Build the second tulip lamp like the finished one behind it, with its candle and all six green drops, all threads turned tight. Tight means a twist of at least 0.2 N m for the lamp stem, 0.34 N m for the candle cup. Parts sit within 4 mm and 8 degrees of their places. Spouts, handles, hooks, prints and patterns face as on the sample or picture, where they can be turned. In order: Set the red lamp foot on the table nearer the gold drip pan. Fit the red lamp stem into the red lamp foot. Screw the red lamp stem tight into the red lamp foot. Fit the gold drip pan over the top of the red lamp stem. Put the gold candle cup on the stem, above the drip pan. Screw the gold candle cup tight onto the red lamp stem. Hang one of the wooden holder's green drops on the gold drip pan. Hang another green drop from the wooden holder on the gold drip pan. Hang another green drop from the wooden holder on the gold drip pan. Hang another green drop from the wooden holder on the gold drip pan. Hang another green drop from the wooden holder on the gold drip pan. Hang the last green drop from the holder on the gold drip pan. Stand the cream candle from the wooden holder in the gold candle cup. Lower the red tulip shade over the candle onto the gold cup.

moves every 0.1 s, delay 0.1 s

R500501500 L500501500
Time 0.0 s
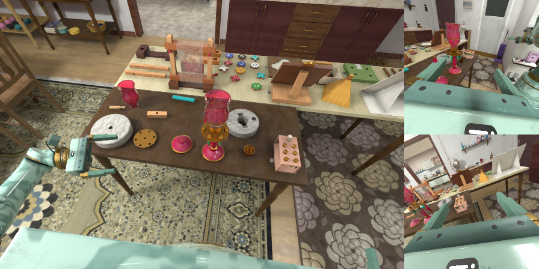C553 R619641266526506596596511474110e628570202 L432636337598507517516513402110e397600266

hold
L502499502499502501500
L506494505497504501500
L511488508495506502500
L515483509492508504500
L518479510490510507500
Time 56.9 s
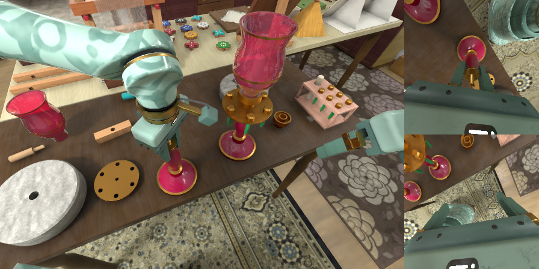C553 R569577302495594533599500514110e634547253 L484595313501600500445500416030e413526313

L500508498501555500500
L500508498501555499500
L500508498500555499500
L500508498500555500500
L499508498500552500500
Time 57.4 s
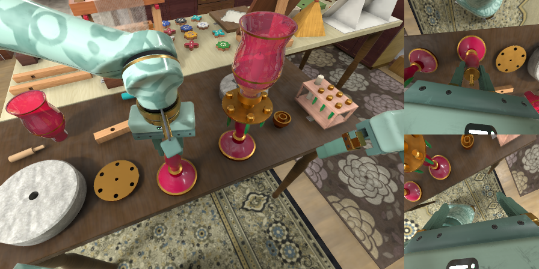C553 R569577302495594533599500514110e634547253 L484595313500600501400500502030e415521312

L499508498500540500500
L499508498500526500500
L499508498500515500500
L499508498499509500500
L499508498499506500500
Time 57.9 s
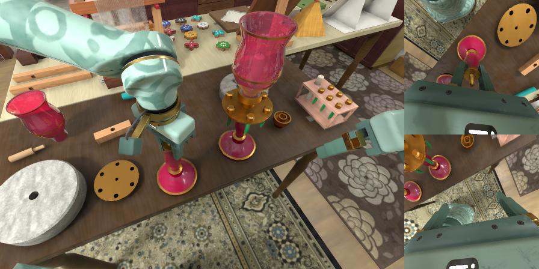C553 R569577302495594533599500514110e634547253 L484595313501600502421500561030e416518311

hold
L499508498499501500500
hold
hold
L499508498499477500516
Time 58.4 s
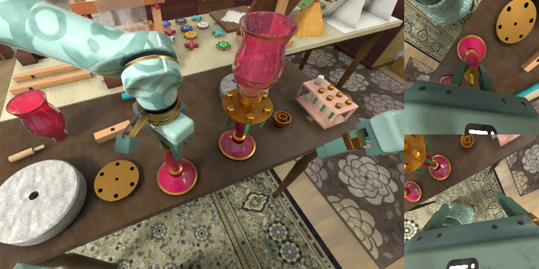C553 R569577302495594533599500514110e634547253 L484595313501600501425500566030e416518311

L499507498499454500500
L499506498499444500500
L500500499500443499500
L500499499500443499500
L501499499500444500500
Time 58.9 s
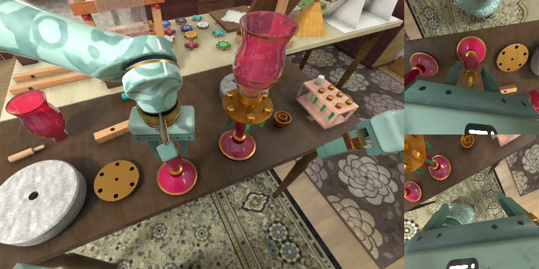C553 R569576302495594533599500514110e634547253 L484596312501600501401501487046e415522312

L501500500500444500500
L500500500500444499500
L500500500500443499500
L500500499500444500500
L500500500500444500500
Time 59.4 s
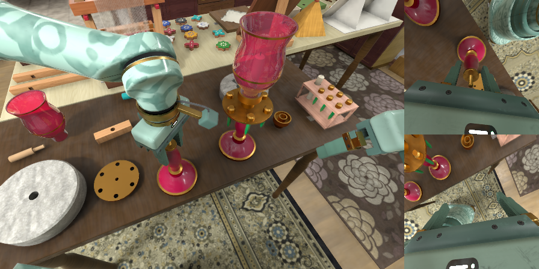C553 R569576302495594533599500514110e634547253 L484595312501600501461501408046e413527313

L500500499500444499500
L500500499500444499500
L499501500500444500500
L500501500499444500500
L500501500500444500500
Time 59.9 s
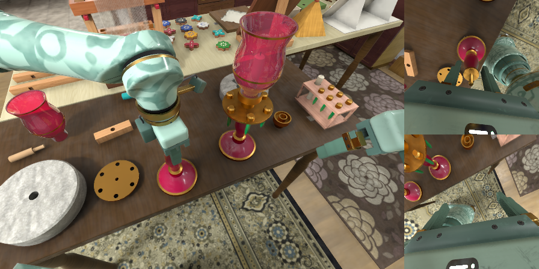C553 R569577302495594533599500514110e634547253 L484595312501600501559501419046e412533313

L499501500500443500500
L499502499500444499500
L500502499500444499500
L500501500500444500500
L500501500500444500500
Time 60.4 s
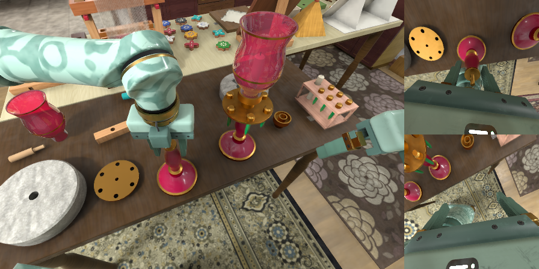C553 R569577302495594533599500514110e634547253 L484595312501600501599499510046e411541313

L500501499499444500500
L499501499499444500500
L499501499500444500500
L500502499500444500500
L500502499500444500500
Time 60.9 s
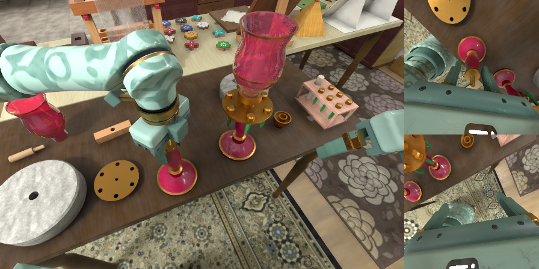C553 R569577302495594533599500514110e634547253 L484595312501600501532499595046e412550312

L500501500500444500500
L500501499500447499500
L500502499500467499500
L499502499500488500500
L500501500
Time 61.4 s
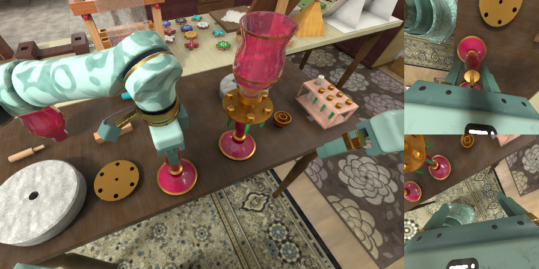C553 R569577302495594533599500514110e634547253 L484595312501600501462499593046e413557311

hold
L500501500500504500460
L500501499500523500460
L500501499500543500466
L500501500500553501500
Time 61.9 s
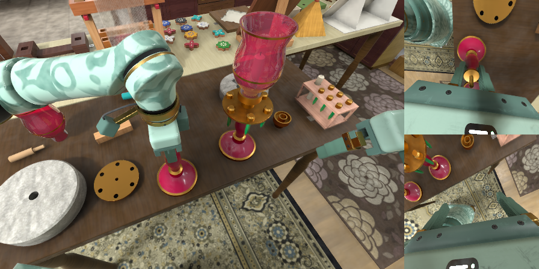C553 R569577302495594533599500514110e634547253 L484595312501600501484499599030e413556311

L499502500501555501500
L499503500501555500500
L500503499501555500500
L500504499501555500500
L500504500501555500500
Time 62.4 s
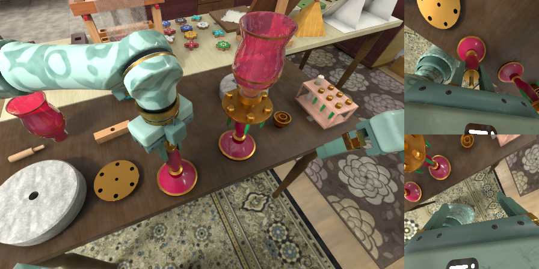C553 R569577302495594533599500514110e634547253 L484595312501600500575499566030e411547312

L499505500501555500500
L499506500502556500500
L500506500501556500500
L500507500501556500500
L500508500501556500500
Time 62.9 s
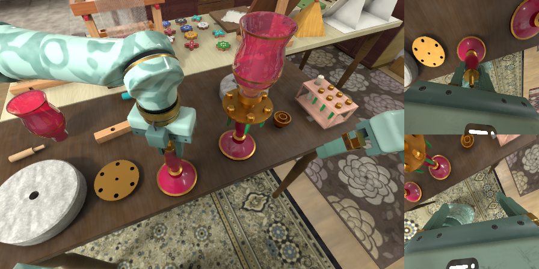C553 R569577302495594533599500514110e634547253 L484595312501600500596499472030e412539313

L500508500501553500500
L500509500501541500500
L499509500501527500500
L499509500500516501500
L499509501500510501500
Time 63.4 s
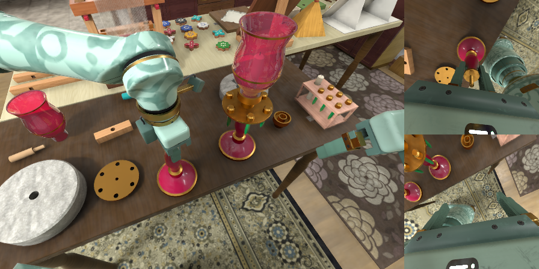C553 R569577302495594533599500514110e634547254 L484595312501600501553500415030e412533313

L499509500501506501500
L499509500501504500500
hold
hold
L499510500501518501500
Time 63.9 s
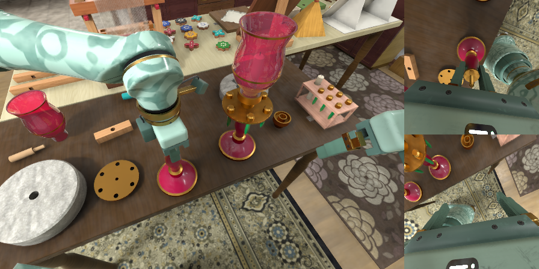C553 R569577302495594533599500514110e634547254 L485595312501600501546500411030e412533313

L499511500501534501500
L498511500501533501500
L498511500501524501500
L498511500501516501500
L498511501501511501500
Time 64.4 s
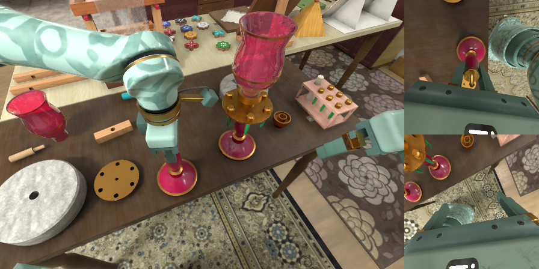C553 R569577302495594533599500514110e634547254 L485595312501600500504500400030e413530313

L498511501501507501500
hold
L499511500501502500500
hold
hold
L499512500501518500500
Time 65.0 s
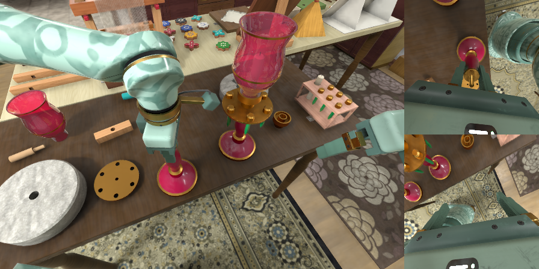C553 R569577302495594533599500514110e634547254 L485595312501600500496500400030e413529313

L499513500501534500500
L499513501501534500500
L498513501501525500500
L498513501501516500500
L499513501501510500500
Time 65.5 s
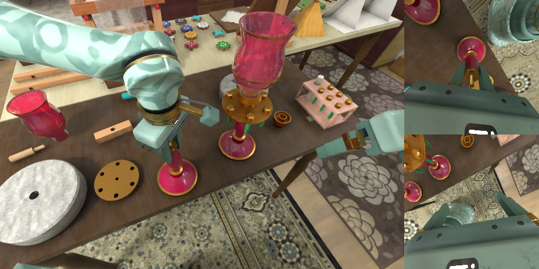C553 R569577302495594533599500514110e634547254 L485595312501600500453500412030e413527313

L499513501501507500500
L499513501501505500500
hold
hold
L499507500501501500526
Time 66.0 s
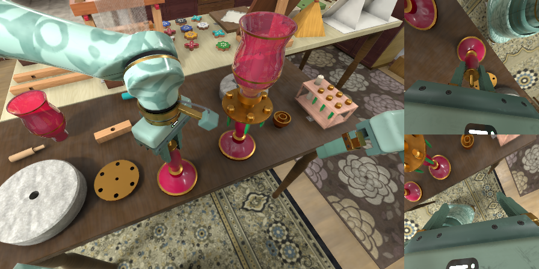C553 R569577302495594533599500514110e634547254 L485595312501600500447500415030e414526313

L499502500
L500496500
L500493499
L500485500
L500474501
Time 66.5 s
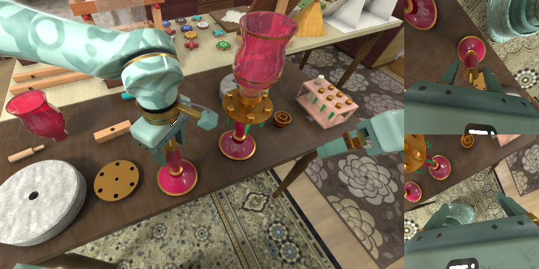C553 R569576302495594533599500514110e634547253 L484592312501600501446501416056e413524312

L500461500
L497455500500498500487
L486467502498489498500
L473487504495479496474
L461509506493471495500
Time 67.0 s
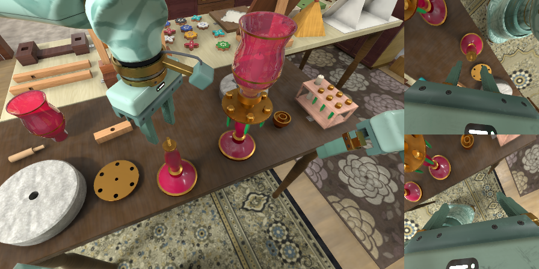C553 R569577302495594533599500514110e634547253 L479575313504600498459500409028e405517306

L456524506492466495494
L456532504490465494500
L458534504489465494500
L458535503488465495500
L459536503487466495500
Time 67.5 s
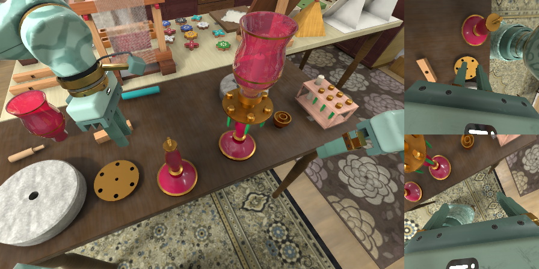C553 R569576302495594533599500514110e634547253 L458588315518598488515485402022e385530294

L459536504485466496500
L459537504484467498500
L460539504483469499500
R500501500500500500497 L463541504484472500500
R498500499500499500500 L476536503490481501500
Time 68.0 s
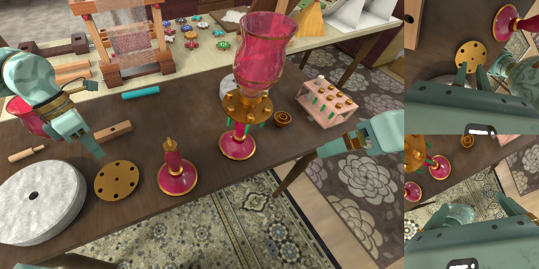C553 R569576302495594533599500514107e634547253 L434610318536590475567457440022e372542277

R493499499500495499478 L489529501496492501500
R479494498499487498500 L497517500499498501500
R463489498498478496473
R449486498498470495500 L500502501
R440485497499466495479
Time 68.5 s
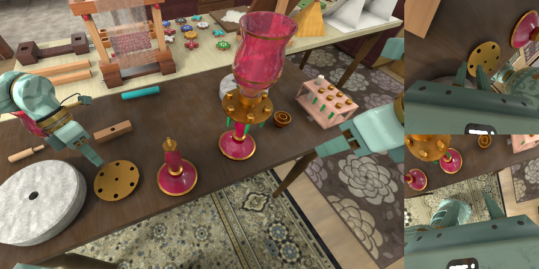C553 R558573301492595530593496538058e630546263 L431618318537589474572455448022e372545277

R437487496500465495500
R435490497502465495488
R434495497504466496500 L500501499
R434499497505467496496
R435504498506470496500
